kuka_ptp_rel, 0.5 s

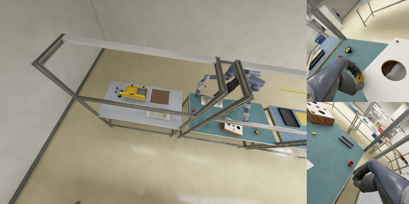R joints 57 72 -61 57 86 -78 -48, 590 -401 1062, 0 0 -100, 77 64 0, 0, tips 15 43 124, 24 50 125, 6 51 125, -10 41 60, -21 41 55. L joints 62 38 -59 87 -5 -106 86, 438 469 937, 0 0 -100, 10 -99 0, 17, tips 14 -30 125, 23 -63 126, 6 -61 125, -10 -43 56, -22 -42 51. Torso joints 673. Base. Camera 1861 -452 2566, -39 -26 -88, -65 76 6

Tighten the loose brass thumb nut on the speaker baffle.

R: PTP_REL {A1 0.06, A2 -0.02, A3 0.00, A4 0.08, A5 0.00, A6 -0.01, A7 0.02}
L: PTP_REL {A1 1.52, A2 -1.94, A3 0.64, A4 2.07, A5 -1.13, A6 2.91, A7 -6.33}
L: GRIP(2.5)
